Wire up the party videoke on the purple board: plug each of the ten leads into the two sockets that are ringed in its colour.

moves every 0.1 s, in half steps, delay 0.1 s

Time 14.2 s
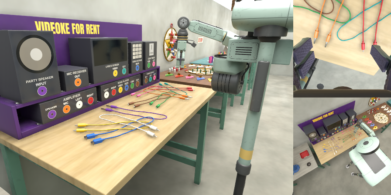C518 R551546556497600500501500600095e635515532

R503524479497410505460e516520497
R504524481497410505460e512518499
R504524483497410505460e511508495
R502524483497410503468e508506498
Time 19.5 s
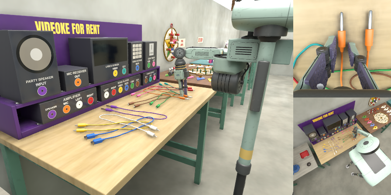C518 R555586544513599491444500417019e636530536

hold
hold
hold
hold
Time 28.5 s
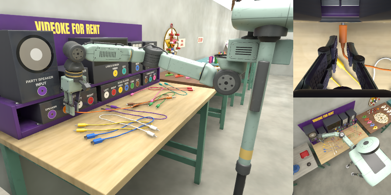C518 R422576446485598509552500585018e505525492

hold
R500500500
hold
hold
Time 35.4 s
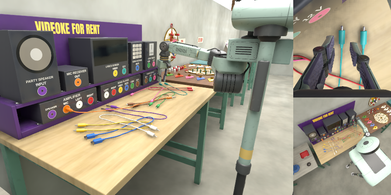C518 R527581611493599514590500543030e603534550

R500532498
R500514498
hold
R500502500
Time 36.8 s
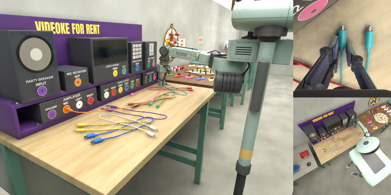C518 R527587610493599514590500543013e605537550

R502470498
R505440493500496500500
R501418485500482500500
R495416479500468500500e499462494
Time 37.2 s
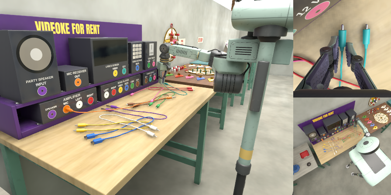C518 R528578609493599514589500545013e605532549

R493424467500454500500e505464493
R492444455500444500500e513478493
R484494456500442500500e516506497
R476540466500450500500
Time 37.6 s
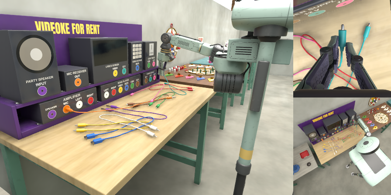C518 R526564601488599511568500573013e607528548

R470556484498468500500
R471546500
R481526506500498500500
hold
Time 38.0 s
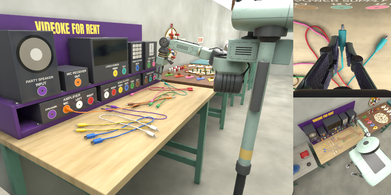C518 R520574599486599508552501585013e605534549

R500500500
R502500500500500500500
R500500500
R496500501
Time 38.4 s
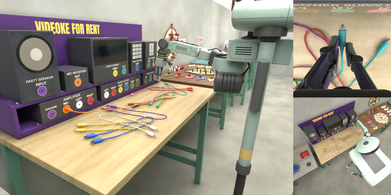C518 R520575599486599508552500585013e605534549

R487500507500498500500
R480500513500496498500
R480500513500496498500
R486500509
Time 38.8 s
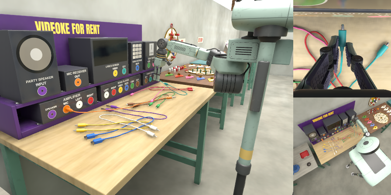C518 R518575600487599508551500586013e601534550

R491500506
R491500504
R493500504
R495500503
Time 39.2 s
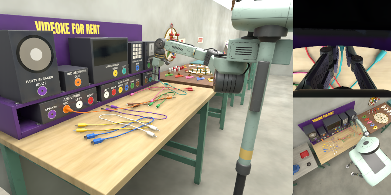C518 R515575602487599508550500587013e598534550

hold
hold
R497500503
R489500507503500503500e494494501
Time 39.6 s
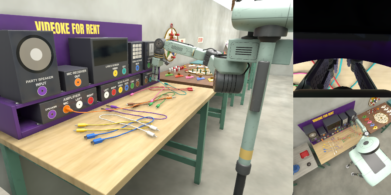C518 R515575602487599507550500587013e597534550

R482500510503500505500
R480500511503500505500
R482500510503500505500
hold
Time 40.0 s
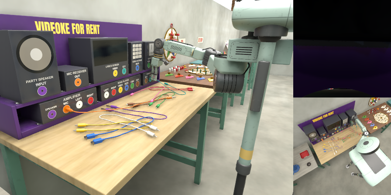C518 R514575603487599507550500587013e596533550

R484500510
hold
R484500510
R486500509
R493500504
R502500498502500502500
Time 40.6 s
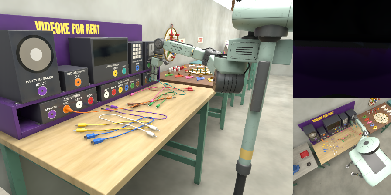C518 R513575603486599507550500587013e596534551

R503498497
hold
hold
R500498500500500500500
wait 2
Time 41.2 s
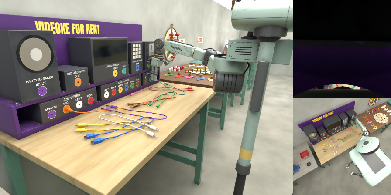C518 R514575603486599508550500587013e597534550

hold
R500500500
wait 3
R500500500500500500525
hold
hold
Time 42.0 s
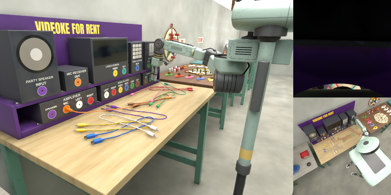C518 R514575603486599508550500587019e597534550

hold
hold
hold
R501494496
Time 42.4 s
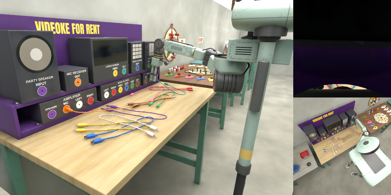C518 R514575603486599508550500587038e597534550

R508468482
R512444460500492500500
R505442431500472500500
R494456407498450500500e527482492
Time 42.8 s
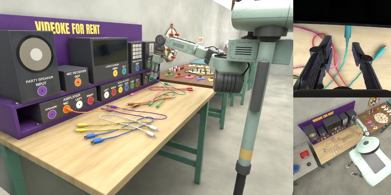C518 R515567597485599508546499589038e599531550

R487474398498438498500
R487484394500430498500
R489494398500428498500
R490498400498426500500e506510501
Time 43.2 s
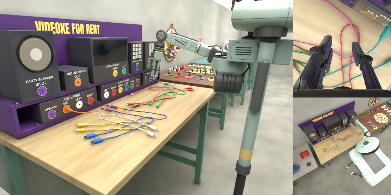C518 R513562573484599500495499600038e604531549

R489502398498424500500
R490504400498424498500e496498501
R488506400498424498500e492488500
R490508400498426498500e482494502
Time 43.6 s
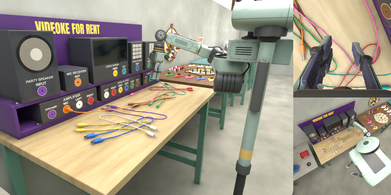C518 R511562554486599493449499586038e604531549

R489512398498428500500e475510506
R489516396498430500500e474498504
R489520398500434500500e474488502
R491524404500444500500e470496503
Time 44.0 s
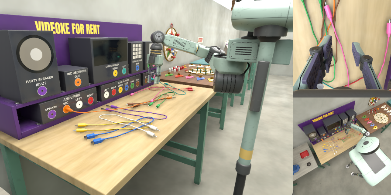C518 R509565532492599487413500548038e600530549

R492532428498466498500e477510505
R495532452498484498500
R497520476
hold
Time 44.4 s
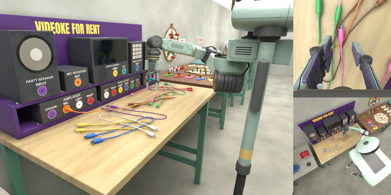C518 R507571518496599485404500527038e595531550

hold
R500504500500500500482
R501524496510500498500
R500546492518498496500
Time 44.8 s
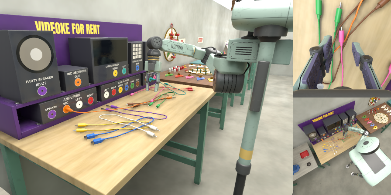C518 R507573518497599488404500528034e594531550

R500558492521498495500
R498558492518500496500e482496500
R499546496510500498500e485500499
R500534498504500499500e496504501
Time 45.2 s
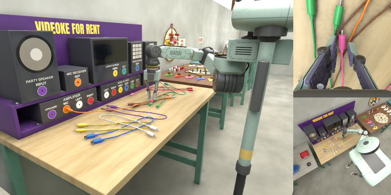C518 R507584516500600499404500527020e591531550

R502516500e500504500
Re500504500
hold
hold
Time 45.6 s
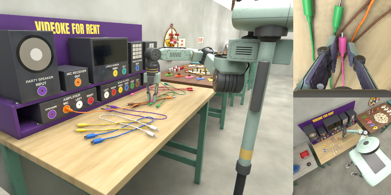C518 R507586516500600500404500527019e590531550

R500508500498500500480
hold
hold
hold
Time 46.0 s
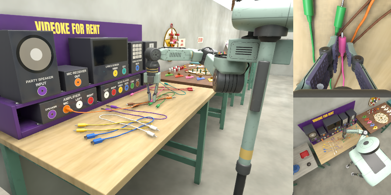C518 R507586516500600500404500527014e590531551

hold
hold
hold
hold
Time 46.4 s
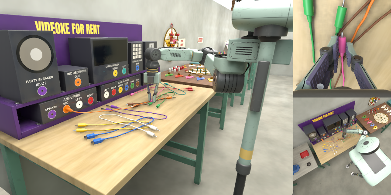C518 R507586516500600500404500527013e591531551

R496504501500502500500
R487494505500510500500
R476484510500522502500
R460484515500544502500
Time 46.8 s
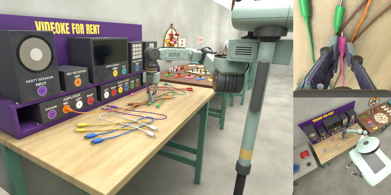C518 R505585517500600500405500532013e589531550

R451492517500554500500
R443502521500544500500e456486496
R443506521500528500500
R460514513500512502500
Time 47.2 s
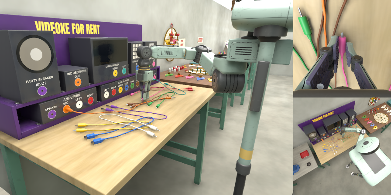C518 R493584521501600500422501562013e579528549

R473520508500504502500
R489514505
hold
hold
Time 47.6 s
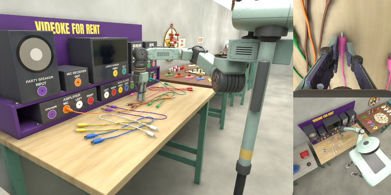C518 R490586522500600500423500564013e576529549

R502506500
R517506494
R536504488
R542504485e535496502
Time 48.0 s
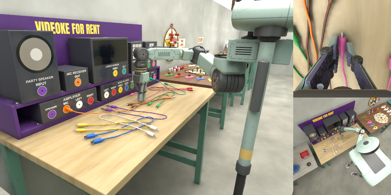C518 R492586522499600500423499564013e577529550

R536506488
R521506493
hold
hold
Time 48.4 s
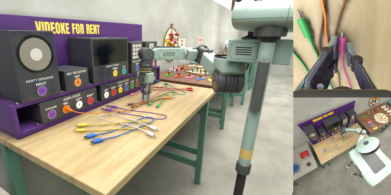C518 R498586520499600500423499563013e583529550

hold
R500500500500500500500
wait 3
R500500500500500500510
R500500500500500500508
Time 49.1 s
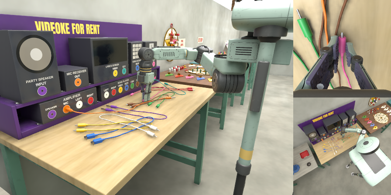C518 R498586520499600500423499564013e583529550

hold
hold
R500500500498500500500
R507500505490500508500
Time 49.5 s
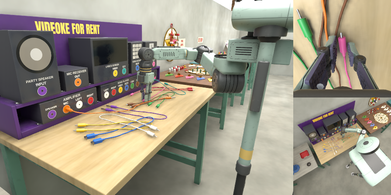C518 R498586520499600500423499564021e583529550

R513500511479500517500
R515502513481500515500
R511506512489500507500
R506506507
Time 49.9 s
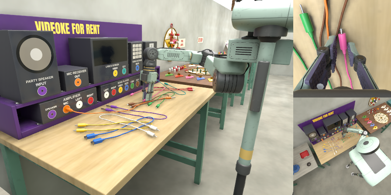C518 R500586522491599490423500564021e592535551

hold
hold
hold
R503506503
hold
